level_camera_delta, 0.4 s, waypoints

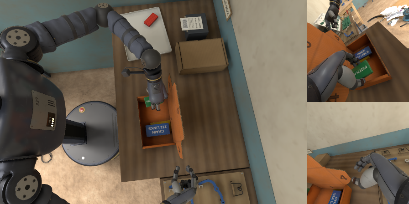R 117 719 -97, 4 57 82, 100 0 -5, 22, tips 15 28 124, 23 65 125, 6 65 125, -10 40 66, -21 39 60. L 3 784 193, -1 100 0, -24 0 97, 42, tips 15 -17 124, 24 -74 125, 6 -74 125, -10 -43 55, -22 -42 51. Base. Camera 902, 0 97 23, 100 0 0

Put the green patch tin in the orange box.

R500500500500500500501t500500500i500500500m500500500r500500500l500500500 L510501453500513499486t501488498i499506499m500505499r500501500l501501501 B500500500
